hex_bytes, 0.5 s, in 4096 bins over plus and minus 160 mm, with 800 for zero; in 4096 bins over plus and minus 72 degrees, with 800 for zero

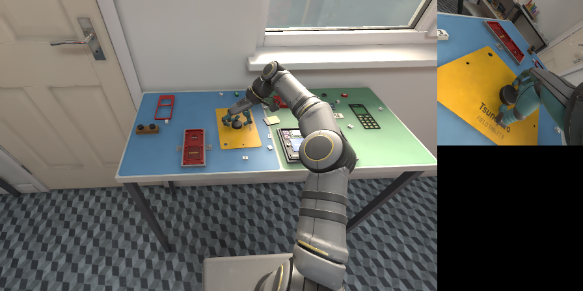R 64 521 563, 0 100 0, -100 0 -10, 31, tips 13 9 91, 13 70 92, 5 36 62. Base. Head -3 48. Camera 1326, 0 74 67, 100 0 0

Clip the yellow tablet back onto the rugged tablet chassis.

800800800800800800B2D7FF8348008077AE800800800800800800800800800
